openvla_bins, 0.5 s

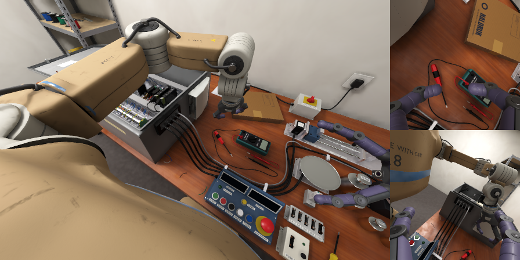R 255 59 256, -95 -18 27, 24 -95 21, 126, tips 0 -74 146, 0 74 147. L 151 -65 569, 22 24 95, 95 -29 -15, 38, tips 0 27 130, 0 -27 131. Camera 1343, 0 -61 -79

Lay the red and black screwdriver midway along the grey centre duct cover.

128 128 128 128 128 128 255 128 128 128 128 128 128 128 157 148 129 71 114 77 128 128 128 128 128 128
